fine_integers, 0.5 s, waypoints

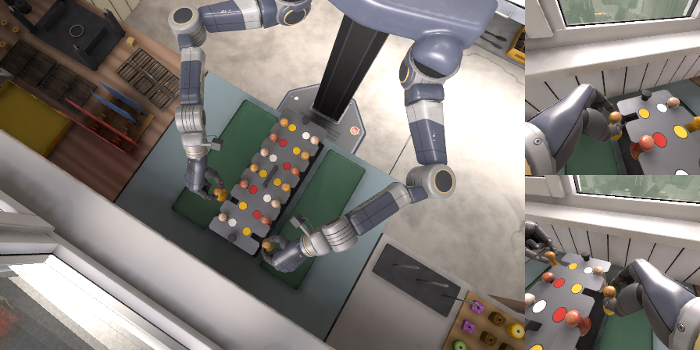R 643 -116 180, 1 57 -82, 100 0 1, 9, tips 15 28 124, 15 61 126, 6 44 64, -10 41 57, -22 41 52. L 698 93 178, 0 -57 -82, -100 0 0, 10, tips 15 -28 124, 15 -61 126, 6 -45 64, -10 -42 58, -22 -41 53. Base. Camera 706 85 1135, -18 -12 -98, -52 85 0
64279,-11613,17972,-18811,-18775,-5912,919,1499,2840,12421,1539,6092,12566,647,4425,6440,-962,4132,5740,-2162,4094,5200,69817,9314,17816,18759,-18673,5877,1027,1483,-2777,12429,1534,-6102,12593,634,-4506,6449,-1028,-4172,5773,-2172,-4088,5282,0,0,0

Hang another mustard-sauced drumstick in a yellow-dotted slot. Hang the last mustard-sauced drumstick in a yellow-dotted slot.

64045,-11054,17901,-18779,-18690,-5893,0,1510,3625,12256,1600,5384,12322,635,4419,6499,-969,4144,5730,-2115,4048,5253,69864,9380,17801,18757,-18684,5878,0,1574,-3577,12249,1706,-5366,12357,629,-4502,6430,-1051,-4197,5756,-2106,-4039,5309,-2,3,0
